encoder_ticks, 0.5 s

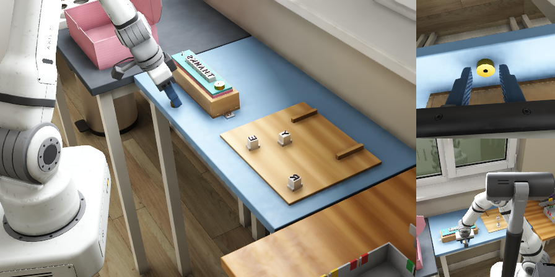R joints -63 28 124 -43 20 84, 327 403 24, 31 10 -95, -32 95 -1, 36. Torso joints 434. Camera 398 -949 877, 0 81 -59, 99 -7 -9
1336,2361,3457,1561,2274,2999,36,434

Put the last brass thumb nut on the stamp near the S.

1339,2375,3455,1537,2265,3021,36,434
